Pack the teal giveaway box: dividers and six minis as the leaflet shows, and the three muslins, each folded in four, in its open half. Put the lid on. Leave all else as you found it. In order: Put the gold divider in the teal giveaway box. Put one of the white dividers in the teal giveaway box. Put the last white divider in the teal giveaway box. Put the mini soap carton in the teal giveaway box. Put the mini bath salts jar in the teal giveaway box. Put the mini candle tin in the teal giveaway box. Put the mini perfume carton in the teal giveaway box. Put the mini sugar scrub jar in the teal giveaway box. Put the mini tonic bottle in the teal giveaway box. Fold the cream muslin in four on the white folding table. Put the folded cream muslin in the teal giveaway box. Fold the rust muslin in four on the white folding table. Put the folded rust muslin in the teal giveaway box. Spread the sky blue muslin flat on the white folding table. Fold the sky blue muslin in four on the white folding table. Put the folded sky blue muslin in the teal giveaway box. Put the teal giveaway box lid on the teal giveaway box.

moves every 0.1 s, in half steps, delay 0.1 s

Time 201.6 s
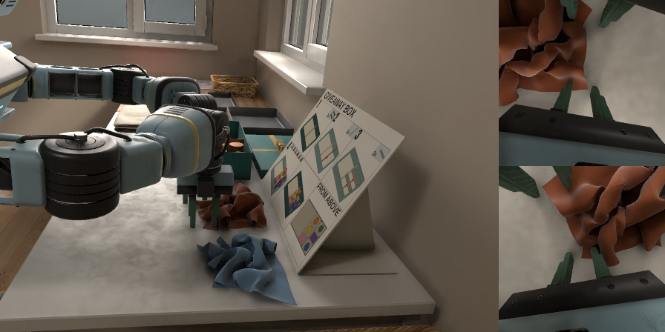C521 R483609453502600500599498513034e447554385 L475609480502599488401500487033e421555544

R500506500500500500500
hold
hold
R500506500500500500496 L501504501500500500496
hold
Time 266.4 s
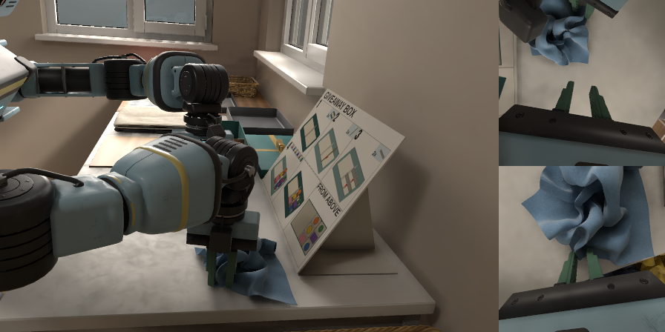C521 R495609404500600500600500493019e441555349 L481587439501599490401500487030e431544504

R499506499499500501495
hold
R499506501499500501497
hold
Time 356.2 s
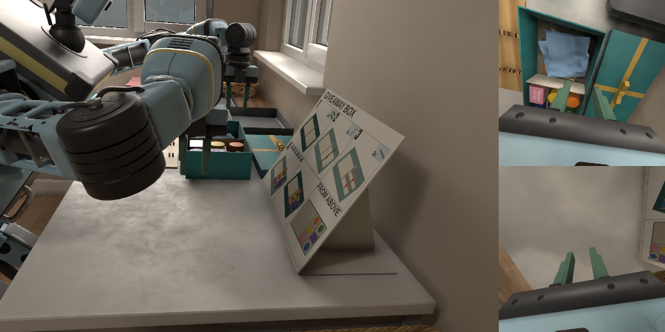C521 R478575442499600500599501513029e463538369 L496574576500600500599500513040e428536612

L558510477501500499500e547500460
L558510480e542498460
L556512483
L553514488
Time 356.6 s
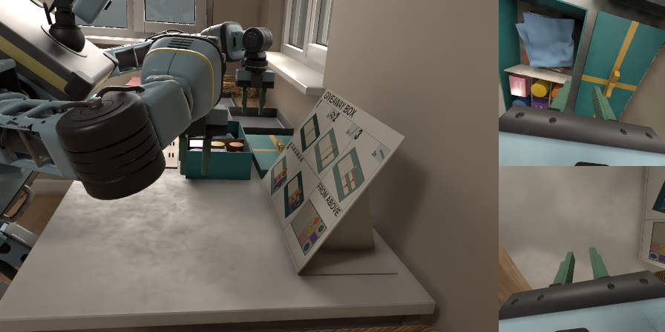C521 R478575442499600500599500513029e463538369 L507576572500600500599500513040e438535603

L551516493
L551520495
L551520498
L550520500
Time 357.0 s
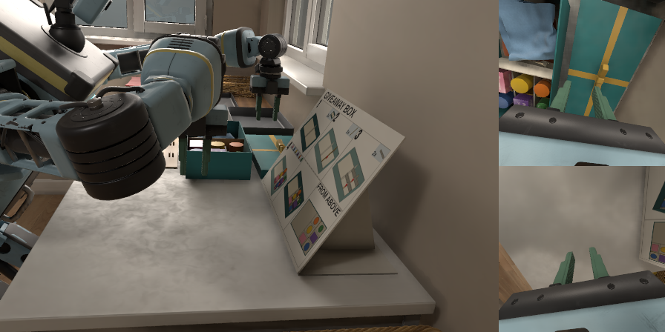C521 R478575442499600500599501513029e463538369 L518579570500600500599500513040e446536594

L544520499
L538522499
L531524501
L525528501
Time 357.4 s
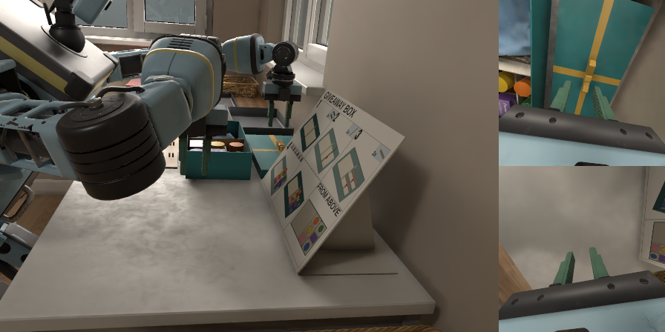C521 R478575442499600500599501513029e463538369 L528583570500600500599500513040e453539585

L517528500
L510526502
L506520500
L503514500
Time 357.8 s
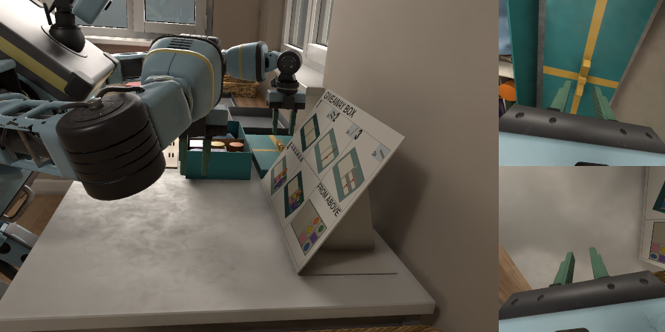C521 R478575442499600500599501513029e463538369 L532590570500600500599500513040e455542580

hold
L501502501
hold
L500500500
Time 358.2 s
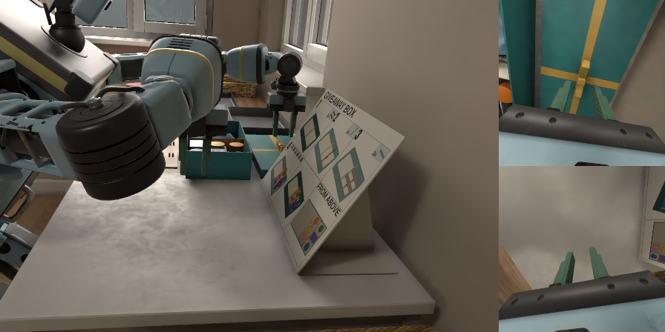C521 R478575442499600500599501513029e463538369 L532591570500600500599500513040e456543580

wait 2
L500502500
L500508500500500500495
L500516500
L499522501500500500496
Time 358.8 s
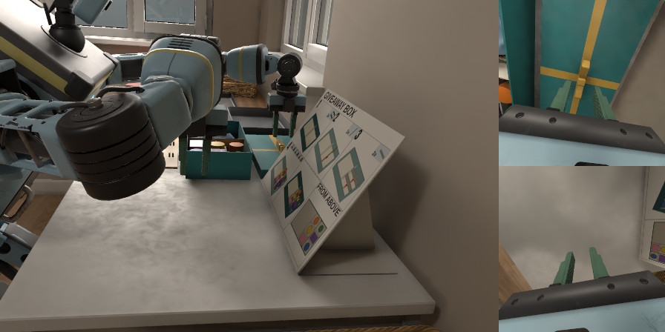C521 R478575442499600500599501513029e463538369 L532592570500600500599500513035e456543580

L497524500
L499524499
L499524499e500504503
L500522500500500500497
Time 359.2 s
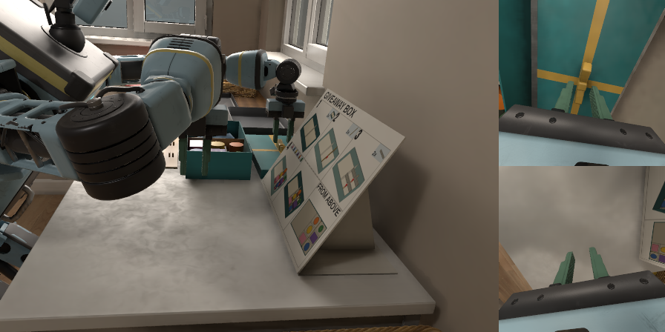C521 R478575442499600500599501513029e463538369 L532597570500600500599500513031e455545581

L500518500
L500516500
L500510500
L500506500
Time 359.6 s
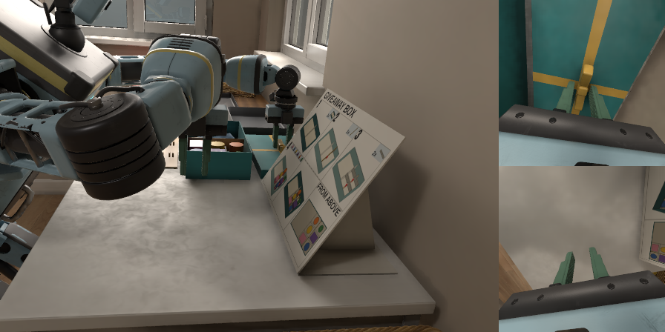C521 R478575442499600500599501513029e463538369 L532601570500600500599500513028e455547581

hold
hold
hold
L500498500500500500492
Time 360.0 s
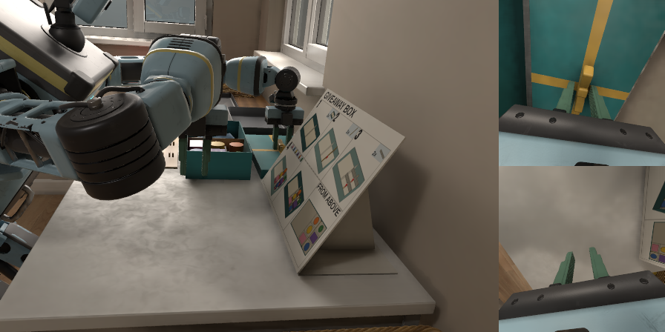C521 R478575442499600500599501513029e463538369 L532602570500600500599500513028e455547581

hold
L500500500500498500492
hold
L500500500500500500492
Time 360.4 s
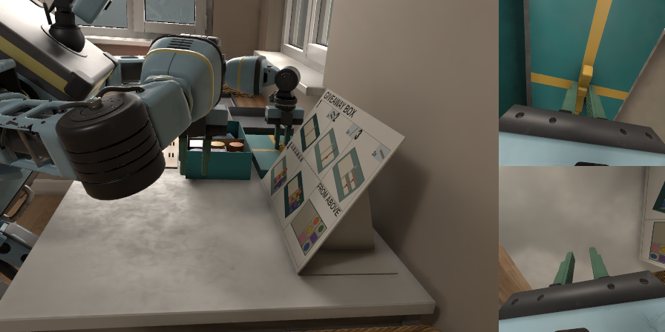C521 R478575442499600500599501513029e463538369 L532602570500600500599500514017e455547581

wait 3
L500498500
L500494500
L500490500
L500488500
L500484500
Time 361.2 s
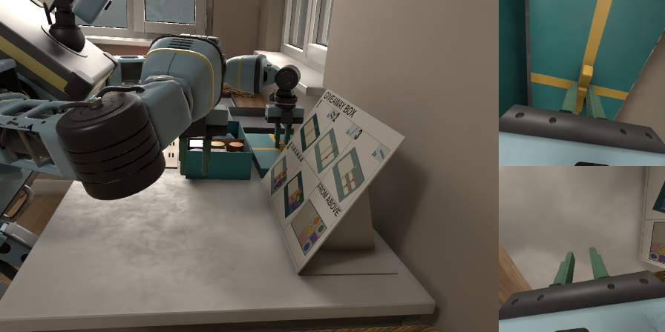C521 R478575442499600500599501513029e463538369 L532600570500600500599500514017e455547581

L500482500
L500488500
hold
hold
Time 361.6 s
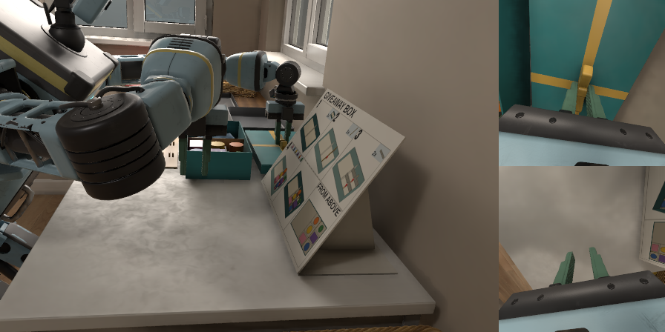C521 R478575442499600500599501513029e463538369 L532598570500600500599500514017e455545581

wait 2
L500492500
L500486500
L499472499
L499462499
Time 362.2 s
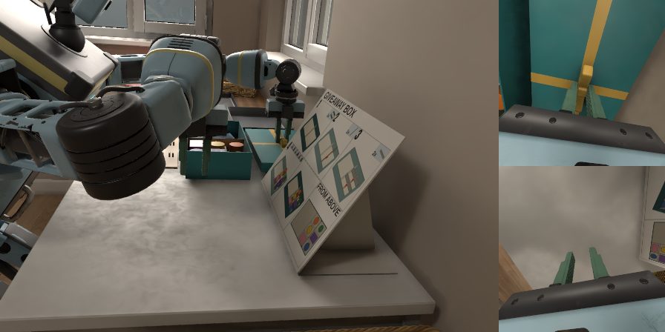C521 R478575442499600500599501513029e463538369 L532596570500600500599500514017e455545581

L499456499
L496456499
L492456497
L487458498
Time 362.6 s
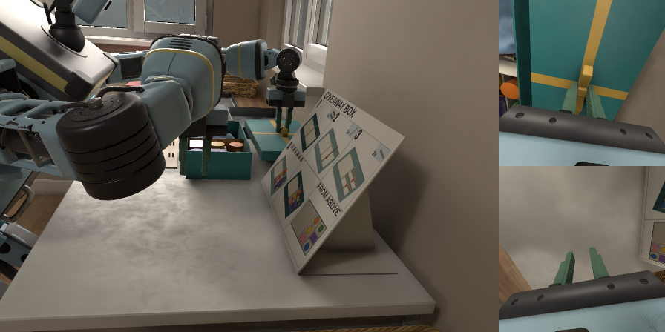C521 R478575442499600500599501513029e463538369 L531588569500600500599500514017e455541581

L482460498
L475464497e485474525
L465472492499502501500e478478535
L456478492e472490543
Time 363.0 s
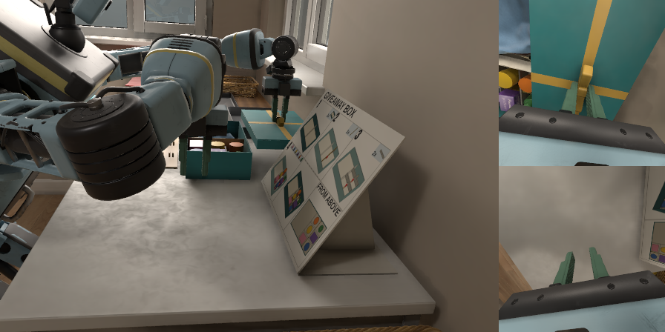C521 R478575442499600500599501513029e463538369 L528579569501600500599499514017e452536584

L446486490e469498549
L441492490e465500550
L439496489e462498547
L439498489
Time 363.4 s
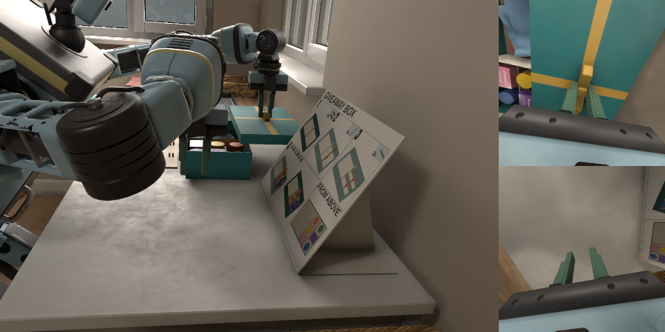C521 R478575442499600500599501513029e463538369 L515576566500600500599500513017e445535595

L442500489
L442500489499502501500
L445502489
L446502490
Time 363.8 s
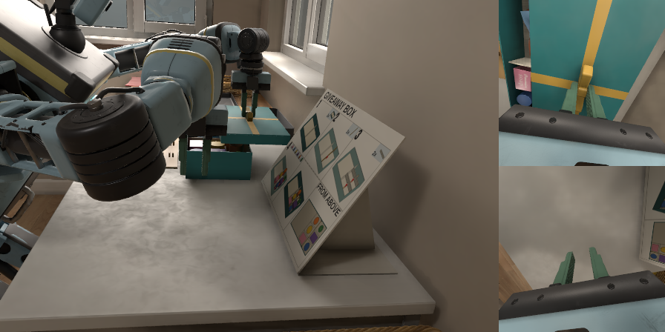C521 R478575442499600500599501513029e463538369 L503576564500600500599500512017e438535603

L446502490
L446502490501502501500
L451502489
L456504492
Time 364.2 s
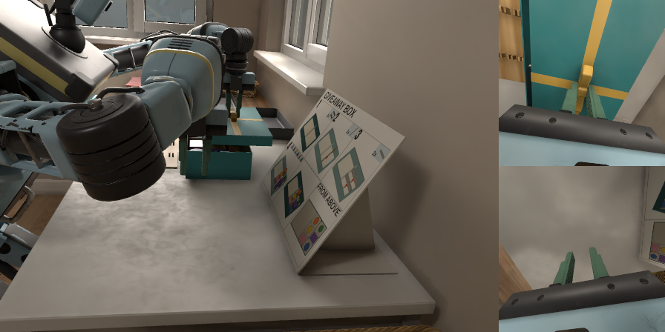C521 R478575442499600500599501513029e463538369 L491577562500600500599500511017e432536609

L463506494e477496517
L469508494
L476510495
L483512497
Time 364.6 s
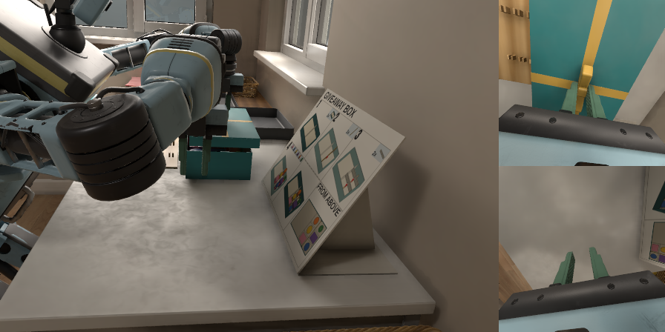C521 R478575442499600500599501513029e463538369 L484578560500600500599500511017e427536612

L489508497
L493504498
L496502499
hold
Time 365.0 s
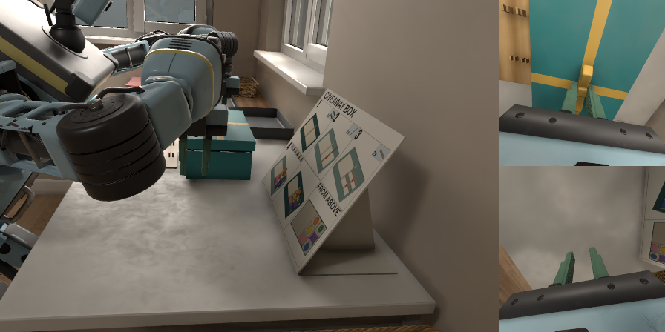C521 R478575442499600500599501513029e463538369 L482580560500600500599500511017e426537613

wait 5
L500500500499500499500
L501502501
L500506503
L500506500
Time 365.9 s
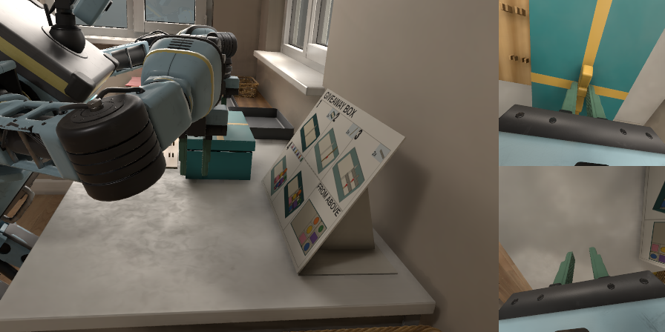C521 R478575442499600500599501513029e463538369 L482580560500600500599500511017e426537613

L499506499
L500506500
L500506500
L500506500
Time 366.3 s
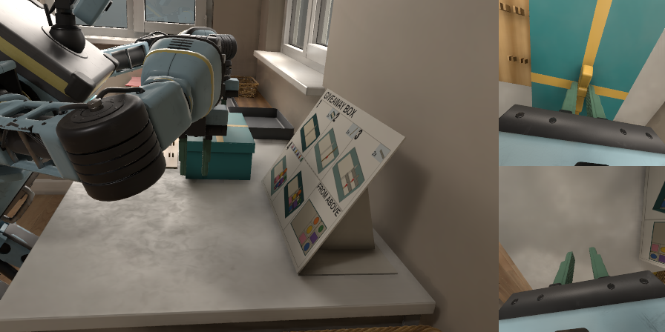C521 R478575442499600500599501513029e463538369 L482582560500600500599500511017e425538613

L500506500
L500504500
L500502500
hold
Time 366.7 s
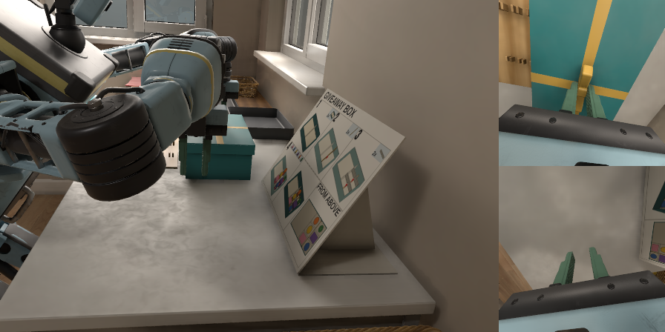C521 R478575442499600500599501513029e463538369 L482583560500600500599500511017e425539613

hold
L500504500
L500508500
L500510500
L500510500
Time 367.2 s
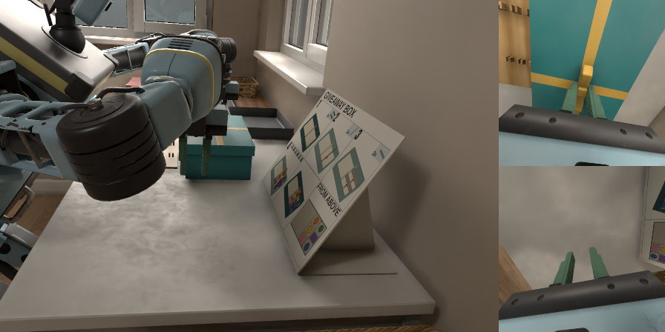C521 R478575442499600500599501513029e463538369 L482584560500600500599500511017e425539614

L500510500
L500510500
L500510500
L500510500
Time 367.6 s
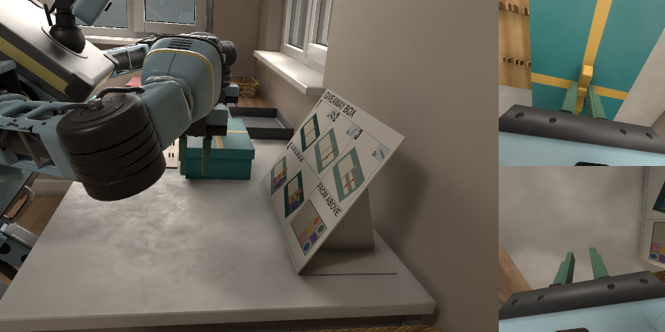C521 R478575442499600500599501513029e463538369 L482586560500600500599500511017e425540614

L500508500
L500506500
L499506499
L499508499
hold
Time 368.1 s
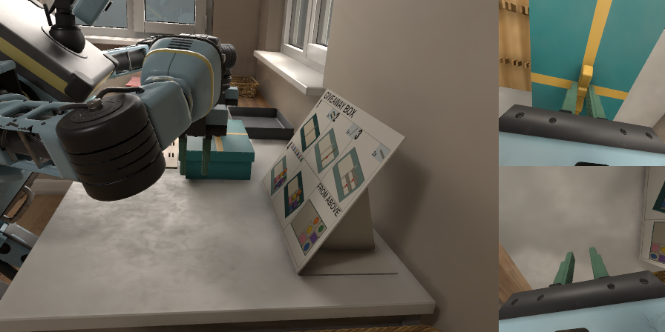C521 R478575442499600500599501513029e463538369 L482588560501600500599500511017e425541614

hold
L500510500
L500514500
L500516500
L500518500
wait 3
L500512500
L500506500
L500502500
L500500500
L500498500
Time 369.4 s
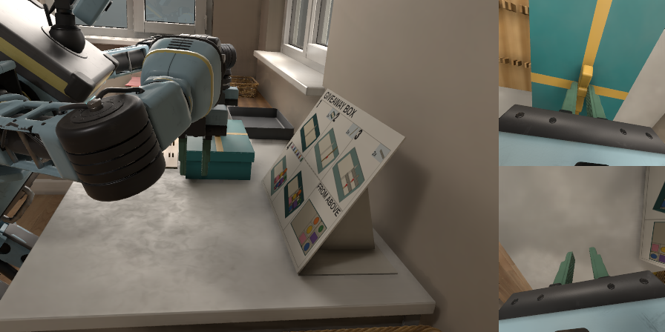C521 R478575442499600500599501513029e463538369 L482588560500600500599500511017e425541614

L500496500
hold
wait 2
L500502500
L500506500
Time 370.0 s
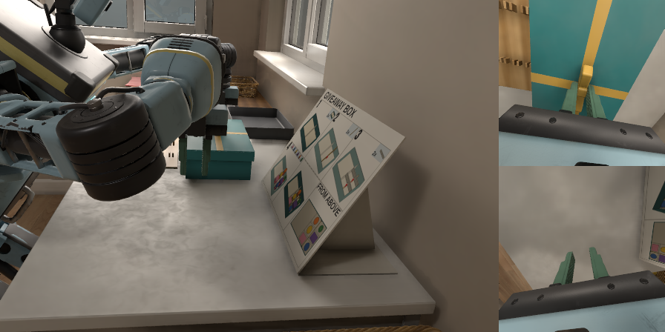C521 R478575442499600500599501513029e463538369 L482587560500600500599500511017e425541614

L500508500
L500510500
L500512500
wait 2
L500508500
L500502500500500500523
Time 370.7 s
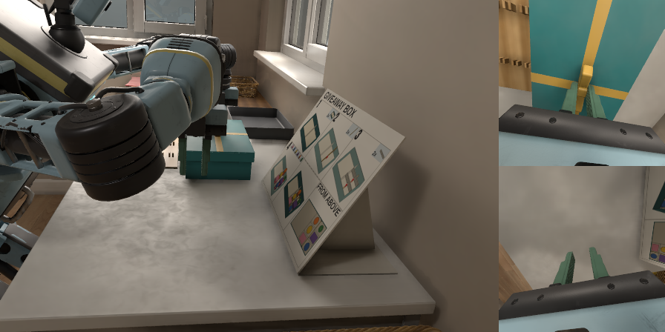C521 R478575442499600500599501513029e463538369 L482588560500600500599500511017e425541614

hold
hold
hold
hold
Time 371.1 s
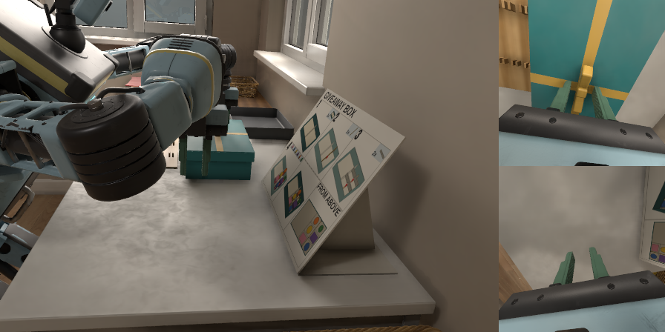C521 R478575442499600500599501513029e463538369 L482588560500600500599500511040e426541614

hold
R500500500500500500504 L500494500500500500503
R500500500500500500514 L500486500500500500512
L499472499
R500500500500500500513 L497462500499502501514e500482500
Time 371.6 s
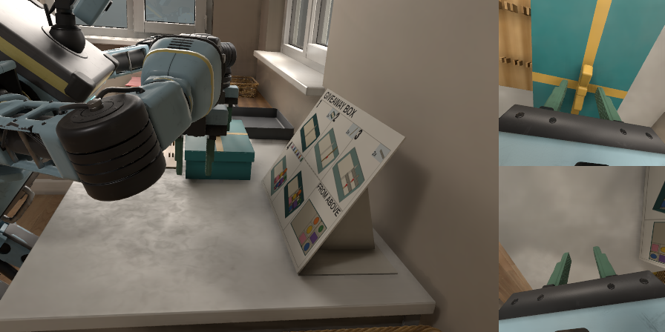C521 R478575442499600500599501513043e463538369 L482586560500600500599500511052e425541614

L493456501e496478499
R500500500500500500520 L487454501500500500519e493480501
L477456502e484480507
R500500500500500500517 L469456505500500500515e479480509
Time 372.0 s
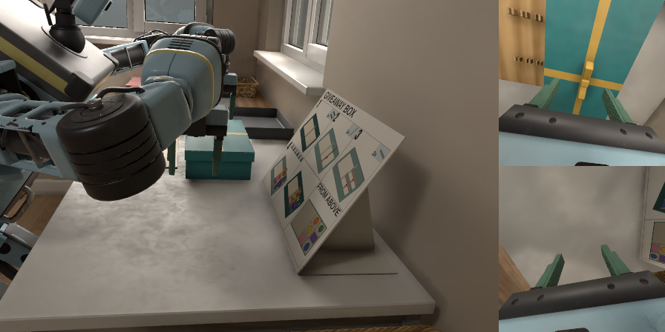C521 R478575442499600500599501513070e463538369 L480578560500600499599500511080e425537614

L457462505500502500500e476488512
R500500500500500500510 L449470505500504500506
L442478503500504500500
R500502500500500500509 L436486503500504503506
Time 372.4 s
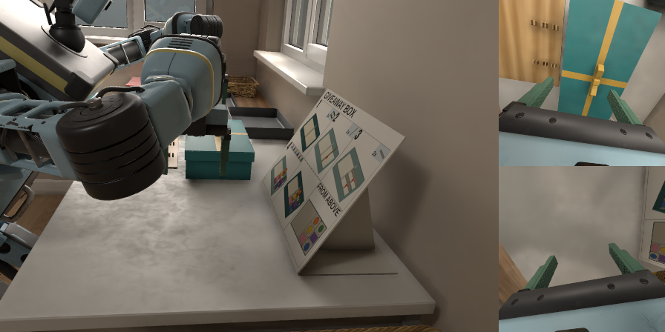C521 R478575442499600500599501513097e463538369 L470569561501600500600499509101e419534616

R500500500 L436488503500506503500
R500500500500500500504 L441490504
L455492502500504500500
L473496501
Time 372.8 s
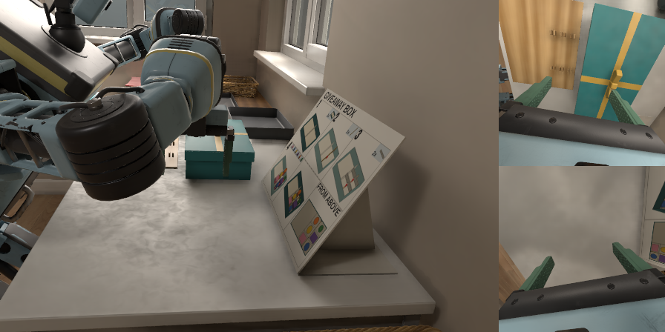C521 R478575442499600500599501513110e463538369 L458567562500600500600500506107e411534620

L487498501
hold
hold
hold
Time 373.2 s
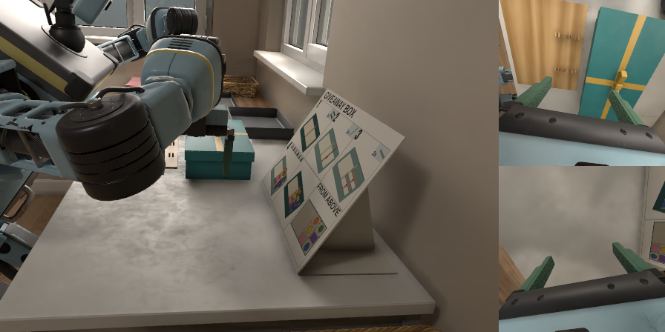C521 R478575442499600500599501513110e463538369 L454566562500600500600500505107e409535621

hold
hold
hold
hold
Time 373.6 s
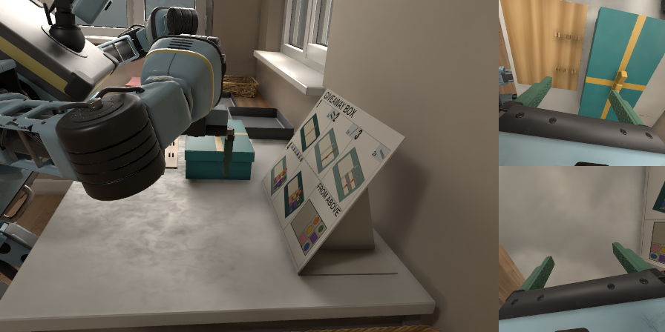C521 R478575442499600500599501513110e463538369 L454566562500600500600500505107e409535621

hold
hold
hold
hold
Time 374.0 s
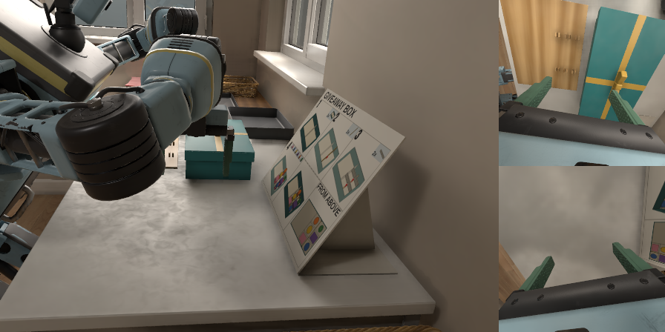C521 R478575442499600500599501513110e463538369 L454566562500600500600500505107e409535621

done
